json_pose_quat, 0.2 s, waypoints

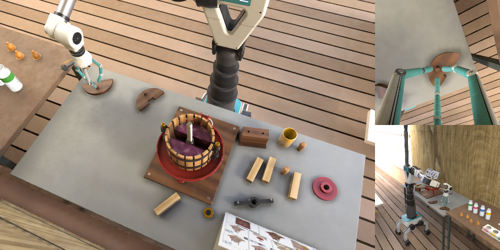R 258 -579 66, 0 1 -100, -85 -53 0, 28, tips 0 -21 200, 18 10 200, -18 10 199. Base. Camera 855 126 1091, -45 -18 -88, -33 94 -2
{"arm": {"position": [0.258, -0.579, 0.066], "rotation": [0.003, -0.875, 0.484, 0.001], "gripper": 0.028, "thumb": [0.000, -0.021, 0.200], "index": [0.018, 0.010, 0.200], "middle": [-0.018, 0.010, 0.199]}, "base": [0.000, 0.000, 0.000]}

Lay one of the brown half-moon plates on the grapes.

{"arm": {"position": [0.258, -0.580, 0.046], "rotation": [-0.001, -0.875, 0.484, 0.002], "gripper": 0.029, "index": [0.018, 0.011, 0.200], "middle": [-0.017, 0.011, 0.199]}}
